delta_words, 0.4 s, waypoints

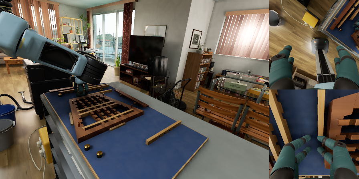R -299 343 745, 0 100 0, 67 0 -74, 16, tips 19 -16 131, 19 16 131, -19 16 131, -19 -16 131. L -646 64 742, 0 100 0, 97 0 -25, 112, tips 19 66 131, 19 -66 131, -19 -66 131, -19 66 131. Base. Camera 372, 3 35 94, 100 -8 0

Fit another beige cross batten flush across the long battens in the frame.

R left 1 up 18 near 1 tipaway 0 close 1t500500500i500500500m500500500r500500500 L right 1 B500500500
